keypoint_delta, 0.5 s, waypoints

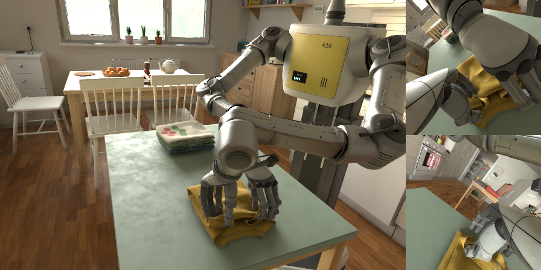R 178 447 542, 10 97 -22, 38 -24 -89, 39, tips 14 23 134, 25 79 135, 7 79 135, -12 79 131. L 70 445 510, 9 97 -21, 38 -23 -89, 40, tips 14 -23 134, 25 -79 135, 7 -78 135, -11 -79 132. Camera 489, 2 41 91, 100 -5 0

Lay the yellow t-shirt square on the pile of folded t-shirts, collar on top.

R511498472500501502503497495t500500500i500500500m500500500r500500500 L512499470503498494500501502t500500500r500500500
